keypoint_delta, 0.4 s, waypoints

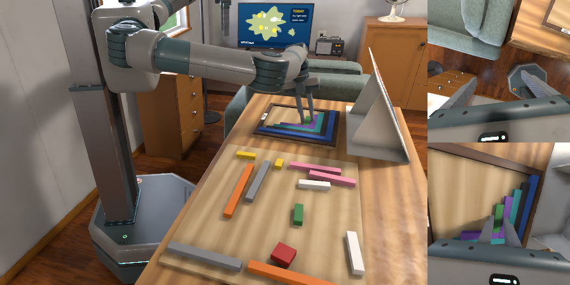R 353 557 1105, 25 96 -10, 89 -27 -36, 26. L 45 303 1571, 0 100 0, 7 0 -100, 128. Base. Camera 595, -2 51 86, 100 3 0

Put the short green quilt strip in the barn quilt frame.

R499479495491501504492505504 L500500500500500501500500501 B500500500
